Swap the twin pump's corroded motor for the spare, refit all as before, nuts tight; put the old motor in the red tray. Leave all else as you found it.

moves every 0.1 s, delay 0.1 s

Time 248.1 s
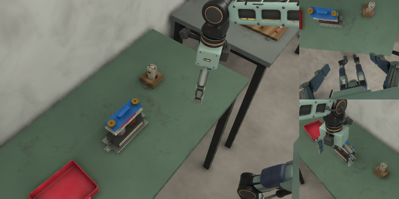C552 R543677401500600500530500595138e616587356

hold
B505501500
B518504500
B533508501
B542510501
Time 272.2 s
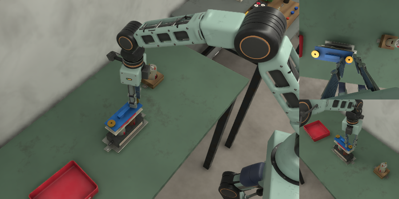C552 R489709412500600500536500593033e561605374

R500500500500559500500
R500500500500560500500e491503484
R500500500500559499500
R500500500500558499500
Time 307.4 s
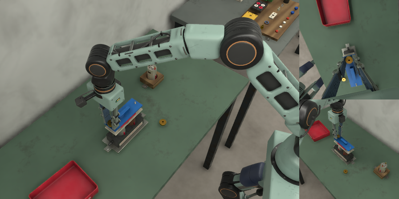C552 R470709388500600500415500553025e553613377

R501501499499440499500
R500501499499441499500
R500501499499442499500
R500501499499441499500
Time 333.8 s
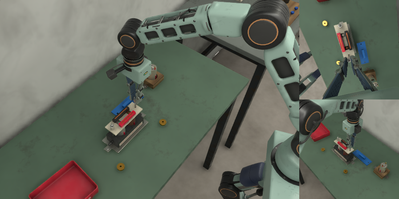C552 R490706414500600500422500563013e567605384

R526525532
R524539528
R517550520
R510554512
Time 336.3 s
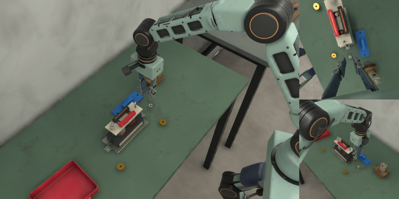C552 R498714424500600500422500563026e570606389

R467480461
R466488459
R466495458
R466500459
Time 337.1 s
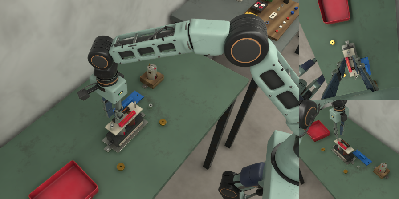C552 R472705390501600500422501563029e555612376

R498505498
hold
hold
hold
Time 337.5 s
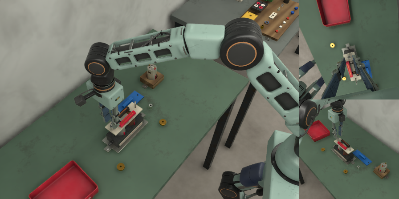C552 R470708388501600500422500563029e553613376

R500507500
R500515500
R500519500
R500518500
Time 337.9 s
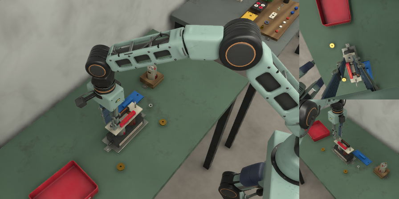C552 R470711388500600500422500563029e552614376

R500511500
hold
hold
R500499500500500501479
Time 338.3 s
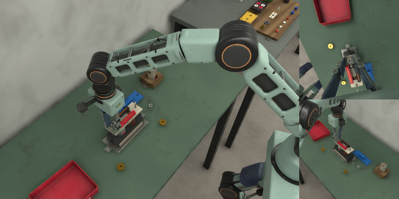C552 R470716388500600500422500563029e551615376

hold
R500500500500500500500
hold
hold
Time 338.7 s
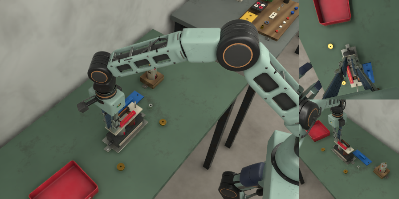C552 R470716388500600500422500563014e552615376

hold
hold
hold
R500493500
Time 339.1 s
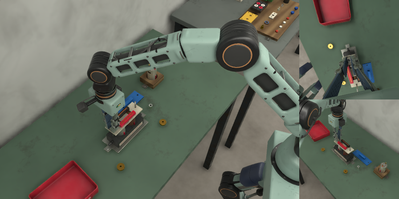C552 R470716388500600500422500563013e551615376

R500485500
R500477499
R498474497
R494482487
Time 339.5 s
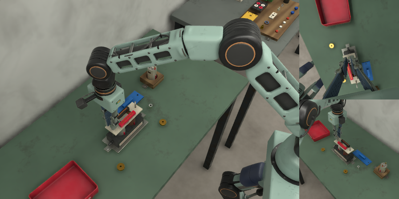C552 R470710388500600500422500563013e553613376

R489494475
R485510467
R484523464
R487535469
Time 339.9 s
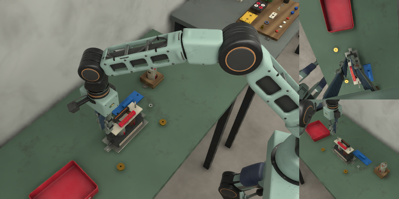C552 R466707379500600500422500563013e550614372

R490544477
R494549486
R496548492
R498542495
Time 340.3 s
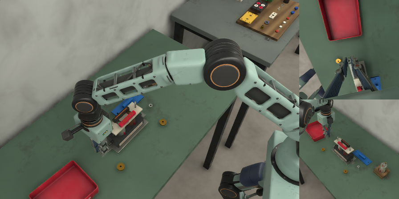C552 R461725368501600500422500563013e543623368

R499532499
R501520500
R501511500
R500504500
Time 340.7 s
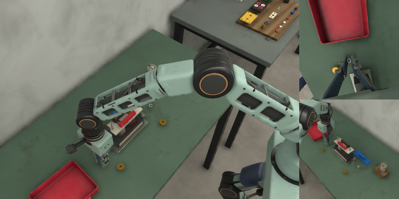C552 R461740367500600500422500563013e539629368

hold
hold
R500503500500500500512
hold
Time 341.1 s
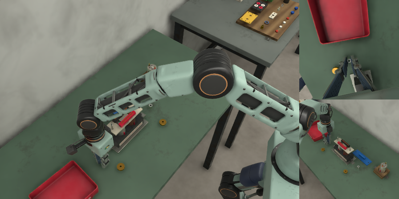C552 R461740367500600500422500563013e539629368

hold
hold
R500495500
R500487500
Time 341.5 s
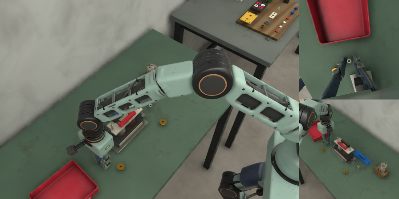C552 R461741367500600500422500563026e538629368

R500474501
R502459503
R505451508
R510450514
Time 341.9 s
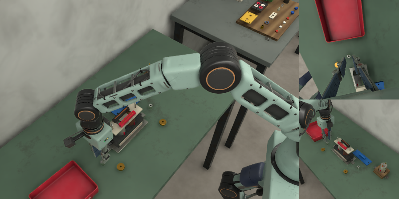C552 R462727368500600500422500563026e542624368

R515454521500500499493
R521460529
R525470535
R529480541
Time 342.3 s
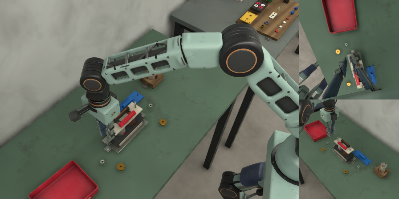C552 R469708378500600500422500563019e551613371

R529490540
R527497538
R520504528500500500500
R510511515
